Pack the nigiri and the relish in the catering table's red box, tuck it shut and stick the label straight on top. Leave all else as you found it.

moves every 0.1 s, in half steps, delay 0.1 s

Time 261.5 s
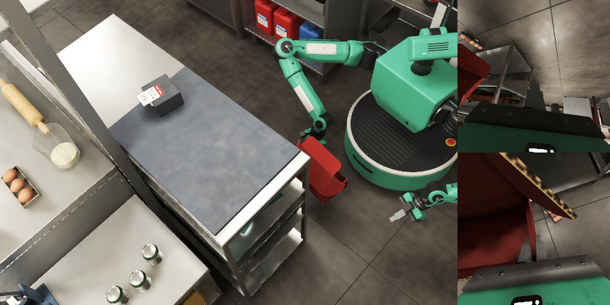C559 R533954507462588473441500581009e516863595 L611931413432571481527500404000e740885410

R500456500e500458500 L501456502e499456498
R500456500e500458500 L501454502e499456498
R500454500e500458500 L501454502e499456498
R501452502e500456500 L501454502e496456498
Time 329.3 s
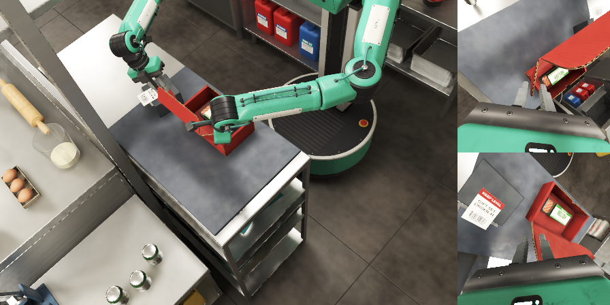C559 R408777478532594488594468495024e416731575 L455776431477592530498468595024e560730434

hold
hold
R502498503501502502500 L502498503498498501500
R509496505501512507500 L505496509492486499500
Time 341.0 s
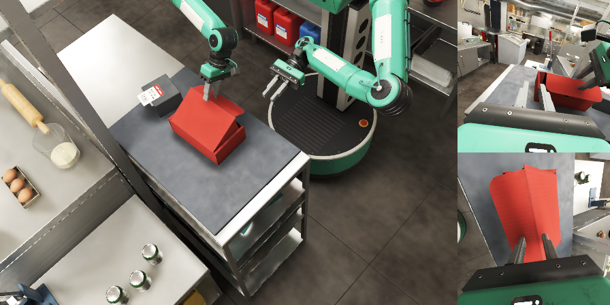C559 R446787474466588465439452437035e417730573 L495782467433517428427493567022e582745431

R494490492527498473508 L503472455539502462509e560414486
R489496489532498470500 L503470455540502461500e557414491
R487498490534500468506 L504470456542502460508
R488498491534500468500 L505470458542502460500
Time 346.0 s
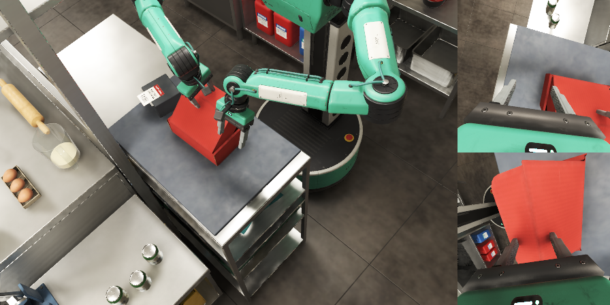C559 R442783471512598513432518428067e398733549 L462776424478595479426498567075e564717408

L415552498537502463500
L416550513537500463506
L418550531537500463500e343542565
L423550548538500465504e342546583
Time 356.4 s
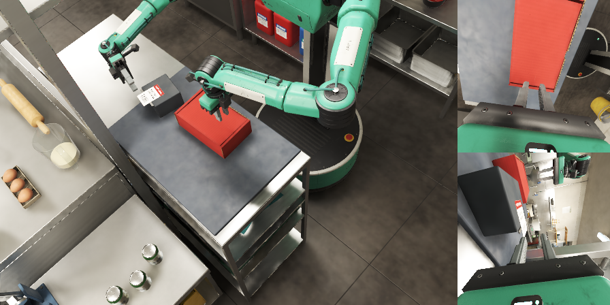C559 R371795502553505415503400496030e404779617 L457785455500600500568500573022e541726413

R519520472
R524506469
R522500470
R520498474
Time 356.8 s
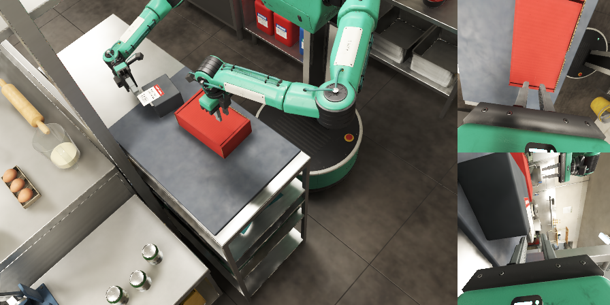C559 R374801496553505415503400496030e405782613 L457785455500600500568500573022e541726413

R513498485
hold
hold
R501498502500500500470
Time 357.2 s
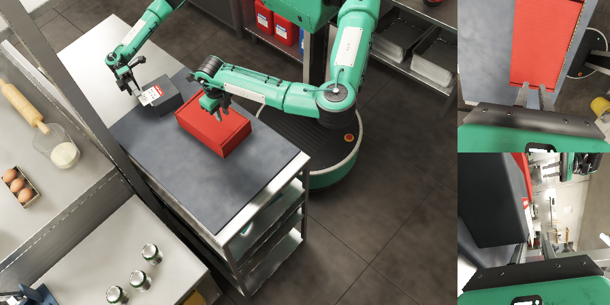C559 R377801492553505415503400496030e405783611 L457785455500600500568500573022e541726413

hold
hold
hold
hold
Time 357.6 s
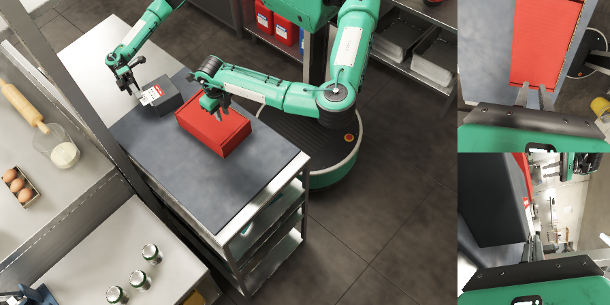C559 R377802492553505415503400496000e405783611 L457785455500600500568500573022e541726413

hold
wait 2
R504496502
hold
hold
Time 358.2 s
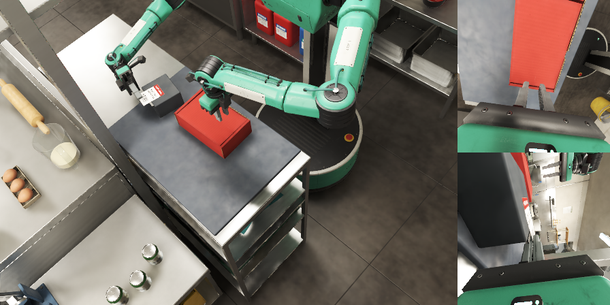C559 R377801492553505415503400496000e405783611 L457785455500600500568500573022e541726413

hold
R504486502493500508500
R504474502488500514500
R503466500485500520500
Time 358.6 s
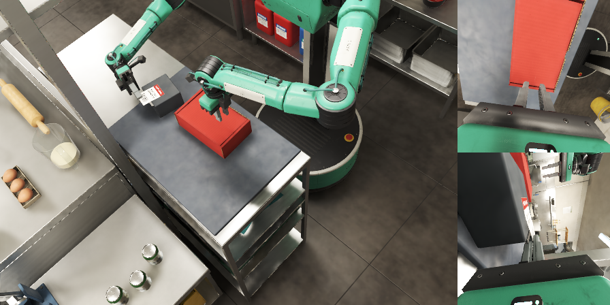C559 R377800492553504415505400498000e405783611 L457785455500600500568500573022e541726413

R502460499482500522500
R504456499480500523500
R512452499482502522500
R529446492487512515500
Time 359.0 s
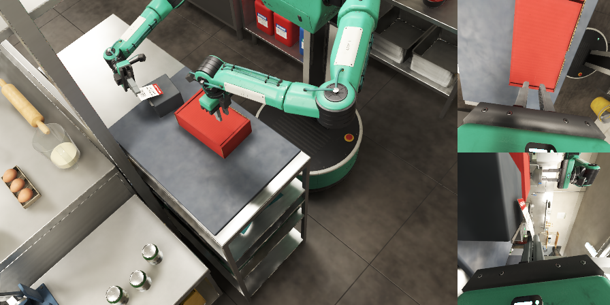C559 R377793492552502415520402510000e405783613 L457785455500600500568500573022e541726413

R549444485493522508500
R568450483498532501500
R576456481500538500500
R579464481500544500500
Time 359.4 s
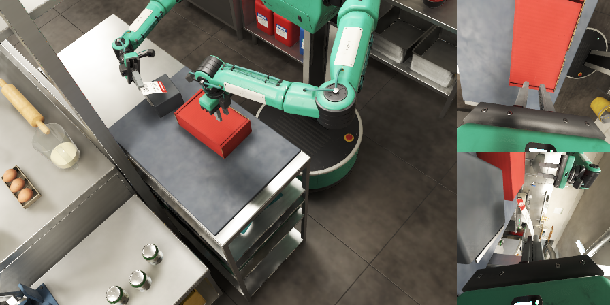C559 R386782489539501408529405512000e408783623 L457785455500600500568500573022e541726413

R578468482500546500500
R572474485499544498500
R564476488497540500500e450418504
R560480489497542500500e446420476
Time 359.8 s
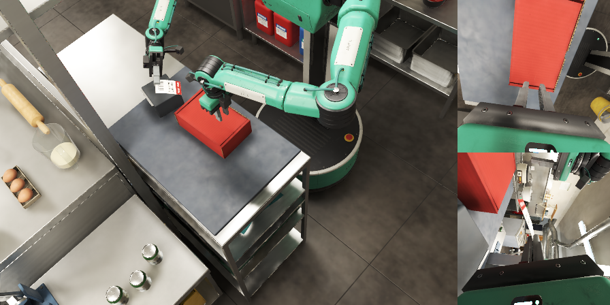C559 R402776485509501400531405502000e407776633 L457785455500600500568500573022e541726413

R563486489500546500500e460460452
R571496487501548502500e483516427
R575502485501548502500
R574510480501548502500
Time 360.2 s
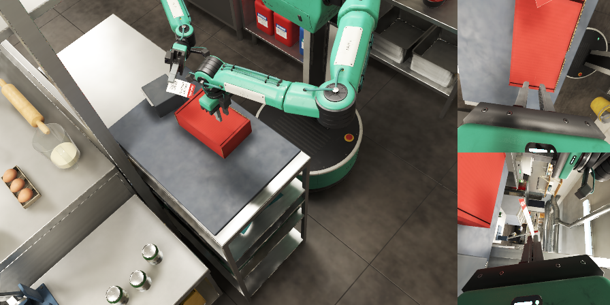C559 R415773483477499403530405493000e399767625 L457785455500600500568500573022e541726413

R573522473502548499500
R571532467500546500500
R566540461500542500500e583598376
R556542464500534500500e576574400
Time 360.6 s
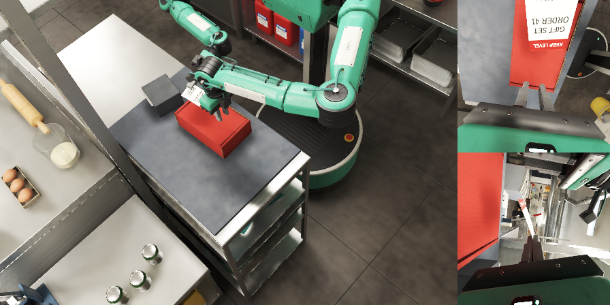C559 R430777478446500416526405483000e409788601 L457785455500600500568500573022e541725413

R540536474500524500500
R522526486500514500500
R509510495
hold
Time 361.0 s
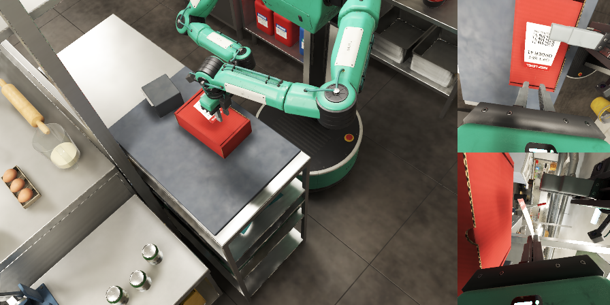C559 R439785472432500427523405478000e422800585 L457785455500600500568500573022e541725413

hold
hold
hold
hold
R497500502
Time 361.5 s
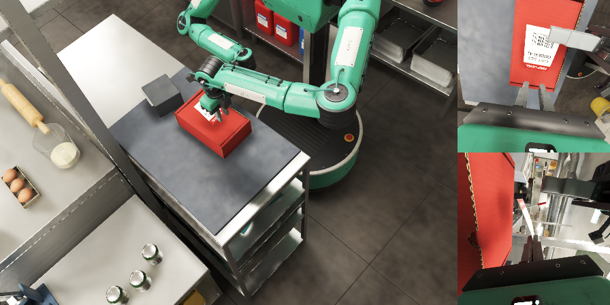C559 R439786471431500428523405478000e422800585 L457785455500600500568500573022e541725413

hold
hold
hold
R504512505 L493512511
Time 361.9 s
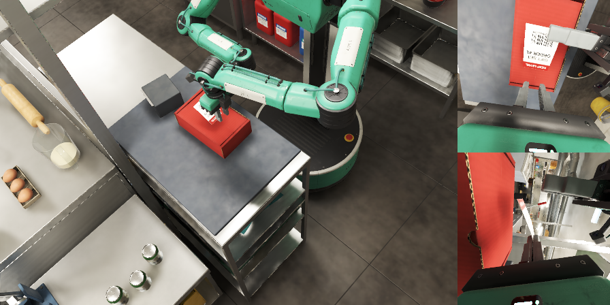C559 R439786472431500427523405478000e422800585 L457785455500600500568500573022e541725413

R505524506 L482528522
R503530508 L475540530
R501528507 L472542529
R499526506 L477540526
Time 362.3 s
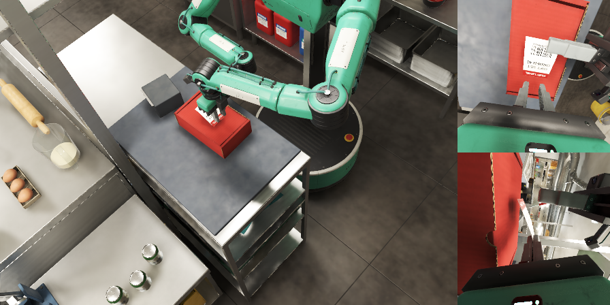C559 R439790472431500427523405478000e423801587 L454790458500600500568500573022e536728414

R501524504 L484534518
R501522504 L491528512
R501518504e497498505 L496526508
R500508503 L499522506498500501500
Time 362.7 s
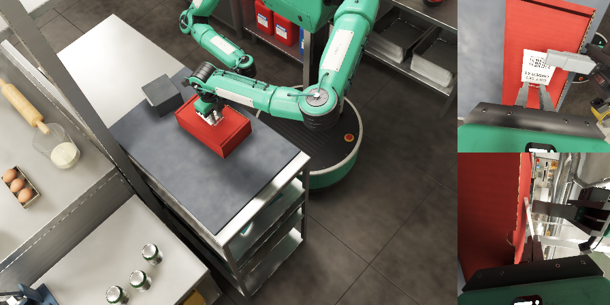C559 R439796473431500427523405478000e424803589 L450799462500600500568500573022e531733417

L500520503
R500498503499500498500
R501498502499500498514
R501494502
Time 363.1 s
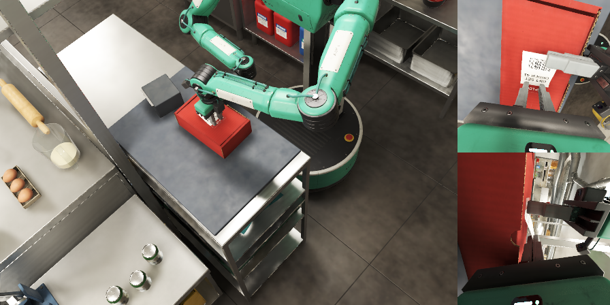C559 R439797473431500427522405479001e424802589 L449802463499600500568501573021e530735417

R503490500
R503492500
R504494502
R513496513
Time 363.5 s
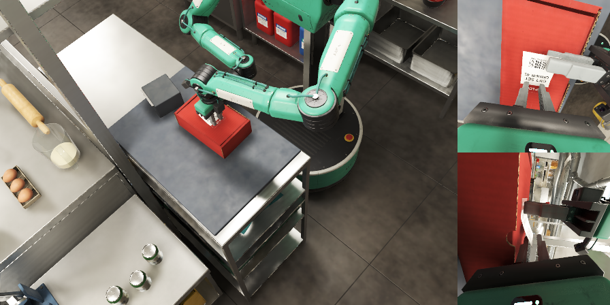C559 R439796473431500427522405479014e424802589 L449802463499600500568501573021e530735417

R523496526
R520496532501500494500
R510498535502502486496
R482502532507504469500e493496523
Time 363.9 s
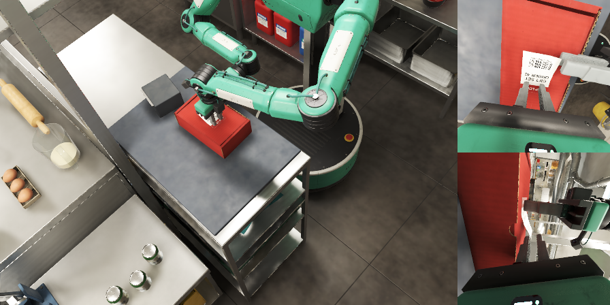C559 R443795478431503427519404478014e425803591 L449802463499600500568501573021e530735417

R458506528508506455496e483488526
R447506526509508450500
R449508525510508451500
R462512520509504460500
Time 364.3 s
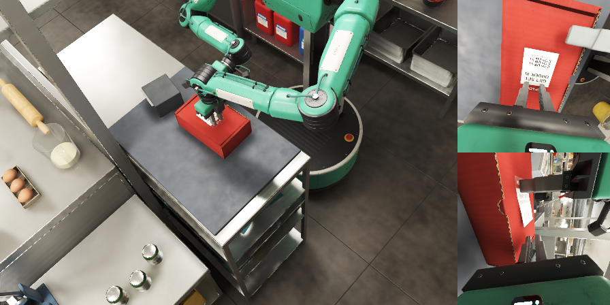C559 R434796484433528432488405472008e423802597 L449802463499600500568501573021e530735417

R475516514506502472492
R489520509502502486500
R495520504
R500512500
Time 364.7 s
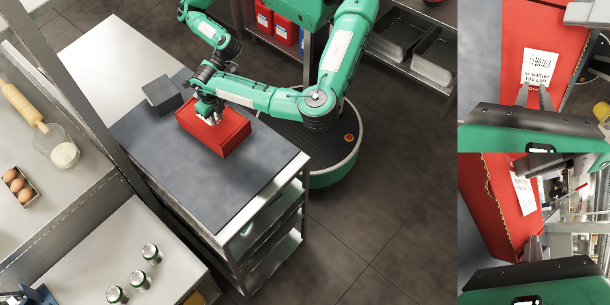C559 R429800486438542434471409470000e421800602 L449802463499600500568501573021e530735417

hold
R500506500
hold
L501506502
L498504504
L493502508
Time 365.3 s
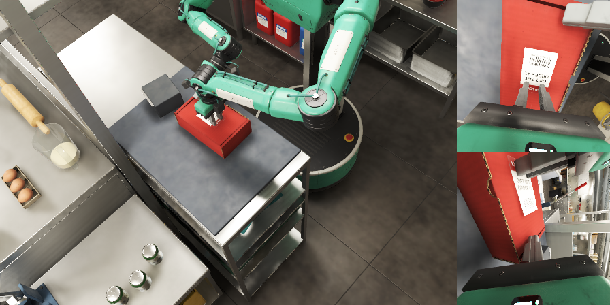C559 R429801486438541434471409471000e421800602 L449802463499600499568501573021e530735417

L487502515e477494510
L480502523e474500513
L475504527e471504515
L473504527
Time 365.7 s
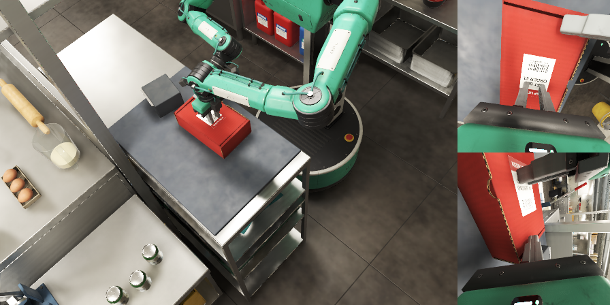C559 R429801487437541434471409470000e421800602 L446802465500600499568501573022e527734419

L473504527
L472504529
L472504529
L474504528
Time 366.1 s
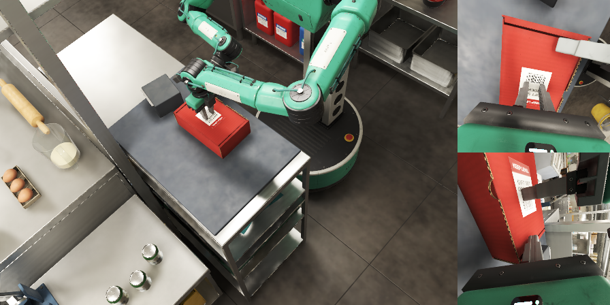C559 R429801487437541434471409471000e421800602 L441802470500600499568501574022e521735422

L477504526
L480504523
L487504515
hold
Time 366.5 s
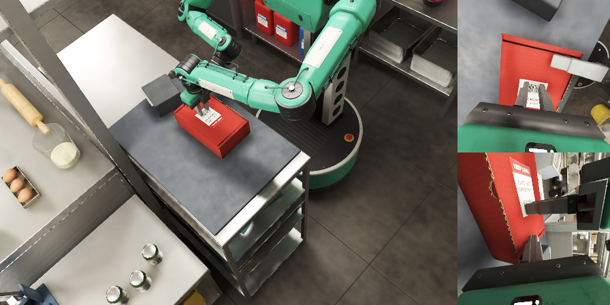C559 R429801487437541434471409471000e421800602 L437802474500600499568501574021e516735425

hold
hold
R498488501503500498500 L510488500
R495470504506500495510 L523472494
R485452514511500491500 L546460484
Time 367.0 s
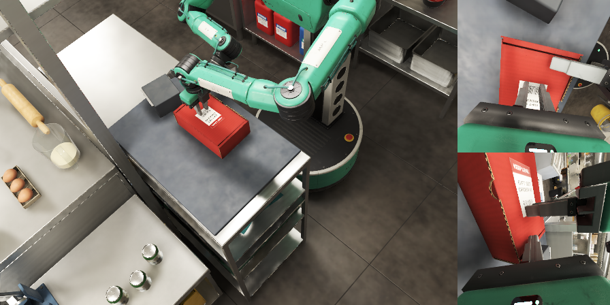C559 R429801487437542434471409470000e421800602 L436801475500600499568501573022e516735425

R479444524516498485526 L567458475500500500505e556474464
R472444529519500482500 L579458471e566470461
R469450532521500481524 L585460469500500500510
R469454532522500480500 L595458466502500499500
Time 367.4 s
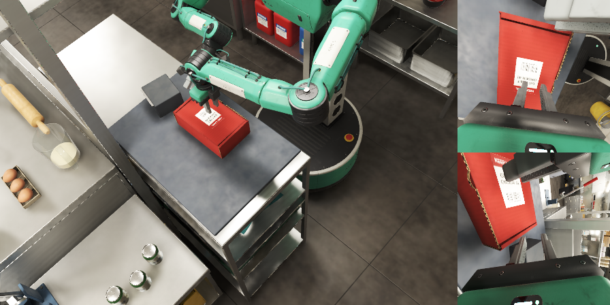C559 R425791490442553438463415462032e415795600 L447794471500600500568501573027e527730418

R471456531521500481517 L604452461502500499510
R475462527518500484500 L609450461
R480468523515500486500 L609450461500500500509
R490482513e491488495 L609452461e616472480
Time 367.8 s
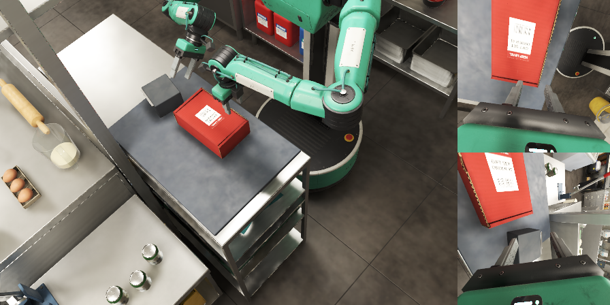C559 R418781497451570448452429449070e408788598 L469784462499600500568501573047e548725410

R497494505e496490498 L609450461500500497510
R501500502e497494500 L607450462
L601452464500500497504
L583462470
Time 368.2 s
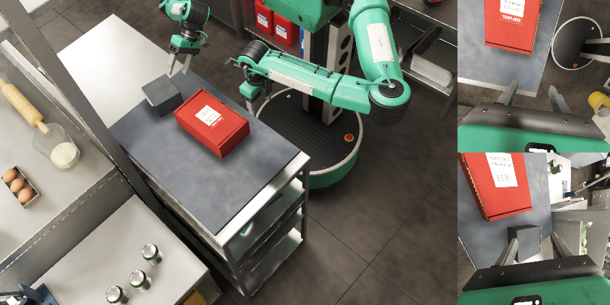C559 R416779499454574451449432447070e406786597 L492774454499600500568501573065e574720408

L558474480
L530486489
hold
hold
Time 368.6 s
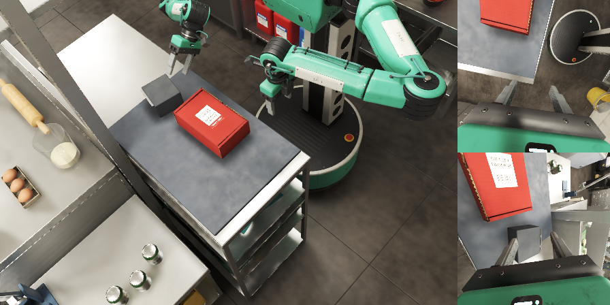C559 R416779499454574451449432447070e406786597 L505768449500600500568500573069e589718409

L500498503500500500500
L502498503
hold
hold
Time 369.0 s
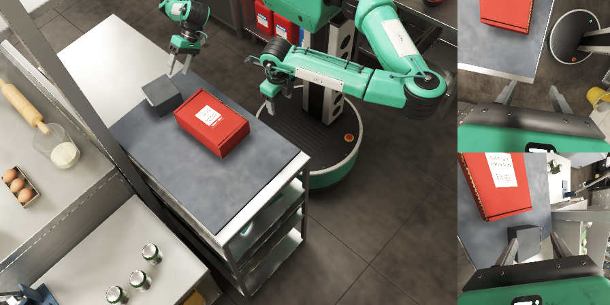C559 R416779499454574451449432447070e406786597 L505768448500600500568500573069e589718409

hold
hold
hold
hold
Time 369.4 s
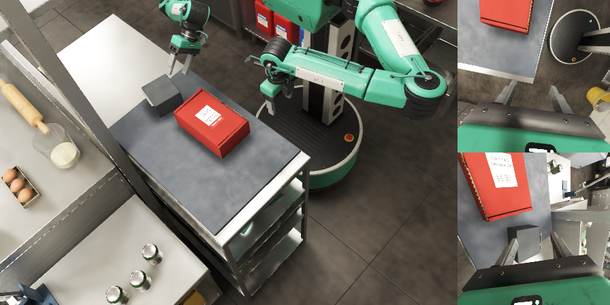C559 R416779499454574451449432447070e406786597 L505768448500600500568500573069e589718409

hold
hold
hold
hold
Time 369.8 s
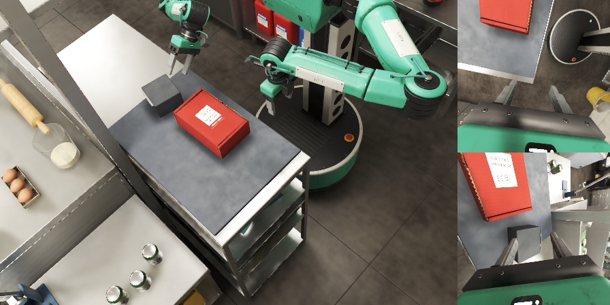C559 R416779499454574451449432447070e406786597 L505768448500600500568500573069e589718409

done
